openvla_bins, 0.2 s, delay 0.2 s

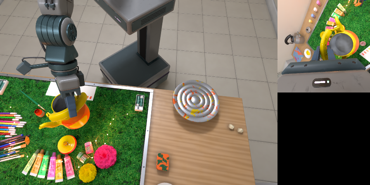R -200 53 506, -3 88 47, -51 -42 75, 23. Camera 720, -1 -45 -89

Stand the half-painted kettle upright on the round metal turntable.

165 122 131 128 128 128 0
